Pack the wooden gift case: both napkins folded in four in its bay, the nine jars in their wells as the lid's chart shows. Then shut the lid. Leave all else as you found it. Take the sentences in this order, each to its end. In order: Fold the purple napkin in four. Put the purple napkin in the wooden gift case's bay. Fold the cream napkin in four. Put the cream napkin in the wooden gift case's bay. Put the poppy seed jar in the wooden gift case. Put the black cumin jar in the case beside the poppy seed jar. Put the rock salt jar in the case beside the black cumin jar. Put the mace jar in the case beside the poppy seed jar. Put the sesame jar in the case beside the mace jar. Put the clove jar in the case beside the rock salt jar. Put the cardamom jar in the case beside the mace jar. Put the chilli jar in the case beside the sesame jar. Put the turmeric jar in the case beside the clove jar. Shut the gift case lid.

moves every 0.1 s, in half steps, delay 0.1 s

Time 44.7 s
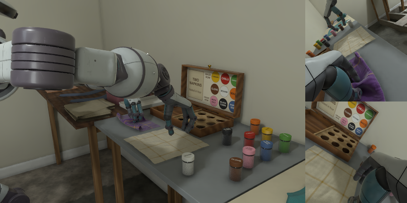C516 R520599493499600501586500551046t521525653i530591655m506592655e443516381 L468620582502600499444502582009t522452651i530425653m506422654e352576649

L497502505t502483494i500511496m500507498e495494504
Lt502484494i499511496m500505498
L498500504i499512496m501504499
L497502503t502484493i499514495m501504499
L497502505t502483493i500515495m500504499
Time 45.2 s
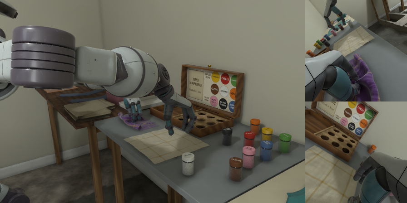C516 R520599493499600501586500551046t521525653i530591655m506592655e443515381 L467621583502600498444502582000t522445649i529428653m506429651e351575649

L497502505m500504499
L497502505i500516494m500504499
Lt502482492m500505499
Li499516494
hold
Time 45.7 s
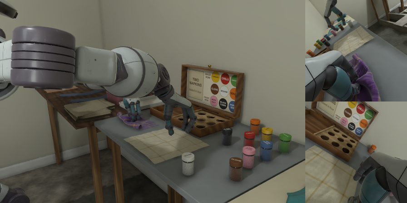C516 R520599493500600501586500551046t521525653i530591655m506592655e443515381 L467620584502600498444502582000t522445650i530428653m506431652e350575650

Lt502481492i499517494
hold
Lm501505498
Lt502483492i500516494m501504498
L503504500t502487495i500513496m500502499
L503504497t501489496i500511496
L502504496t501494498i499508497m500501500
L502504496t500504501i500502499m500498501
L503504495t499512503i500497501m500494502
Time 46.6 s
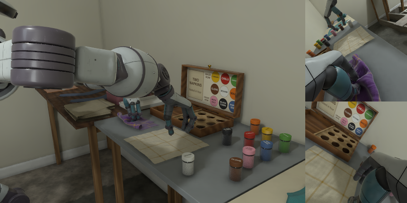C516 R520599493500600501586500551046t521525653i530591655m506592655e443515381 L467620584502600498444502582000t522446651i530429654m506431653e351575649

L505502496m500496502
L505504496t500515502i500492501m500493501
L503504497t500511502i500496501m500498501
L502506496t500514501i500496500m500496500
L502506496t500511501i500499500m500499500
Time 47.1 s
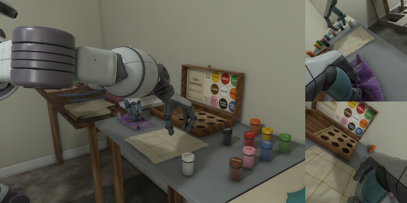C516 R520599493500600501586500551046t521525653i530591655m506592655e443515381 L468620582502600499444502582016t521460653i530423655m506424655e352575649

L502506496t500514501i500496500m500495500
L503506497t500510501i500498500m500498500
L503506497t500512501i500495500m500495500
L503506497t500508501i500497500m500497500
L503506497t500510501i500494500m500494500
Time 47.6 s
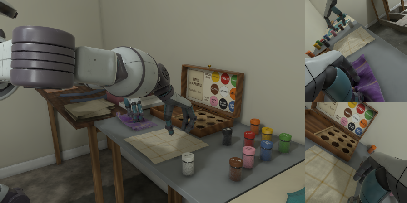C516 R520599493500600501586500551046t521525653i530591655m506592655e443515381 L469620581501600499444502582033t521471653i530418655m506418655e353575648

L503508497t500507501i500497500m500497500
L503508497t500509500i500495500m500495500
L502508499t500506500i500498500m500498500
L502508499t501508500i500495500m500496500
L503508497t501506500i500497500
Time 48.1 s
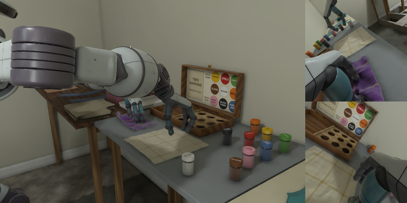C516 R520599493500600501586500551046t521525653i530591655m506592655e443515381 L469620580501600499443502582045t521477653i530412655m506412655e354575647

L503506497t501507500i500495500m500495500
L502506496i500497500m500497500
L502506496t501506500i500496500m500496500
L502506496m500497500
L503506497t501506500i500496500m500496500
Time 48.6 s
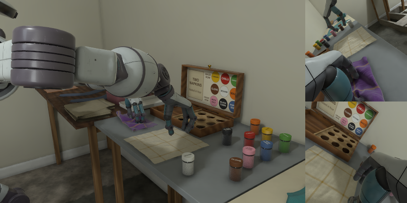C516 R520599493500600501586500551046t521525653i530591655m506592655e443515381 L470620579501600499444502583057t521483653i530406655m506406655e355575647

L503506497t501504501
L502506496t501505501i500496500m500496500
L502506496t501503501
L503506497t501505500i500496500m500496500
L503508497
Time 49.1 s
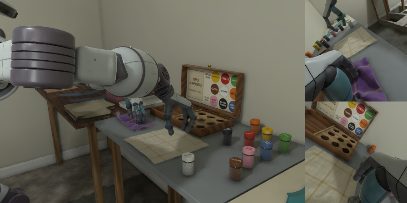C516 R520599493500600501586500551046t521525653i530591655m506592655e443515381 L471620578501600499444501583066t521488653i530401655m506401655e356575646

Lt501503500
L500506500t501501500
Lt501499500
hold
Lt501498500
L500496500t501498500
L500484500t501497500
L500476500t500497500
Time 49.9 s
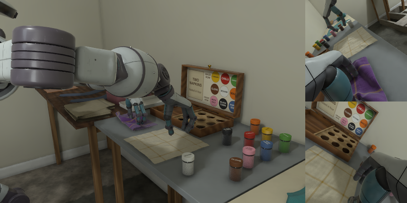C516 R520599493499600501586500551046t521525653i530591655m506592655e443515381 L471619577501600499444502583068t522488653i530399655m506399655e356575646

L498472501e501482507
L498472501
L500472503t499498500m500501500
L498476501
L497474503i500501500m500502500
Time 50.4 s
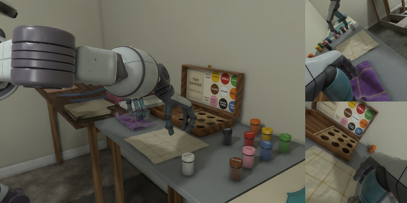C516 R520599493499600501586500551046t521525653i530591655m506592655e443515381 L471612578502600499443502582065t521485653i530399655m506399655e357571648

L491472505t500497500i500502500
L488472507501500502500t501494500i499505500m500502500
L485474510t500499500i500501500m500501500
L483476511t500496500i500503500m500503500
L480476514501500502500t500501500i500501500m500501500
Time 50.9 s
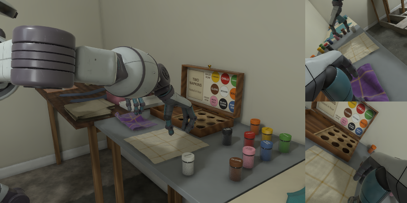C516 R520599493499600501586500551046t521525653i530591655m506592655e443515381 L468605579501600499443501582058t522481653i530402655m506402655e355568650

L477474516t500499500m500502500
L474474516
L476476515e481482518
L485484510
hold
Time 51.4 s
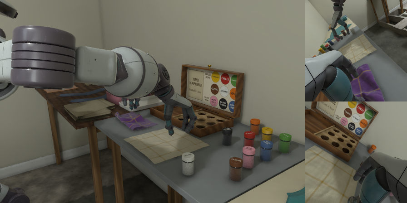C516 R520599493499600501586500551046t521525653i530591655m506592655e443515381 L462599583501600500443501582056t522480653i530404655m506404655e350565653

hold
hold
hold
L520504512502498499500t500499500i500501500m500501500
L543508524t500497500i500502500m500502500
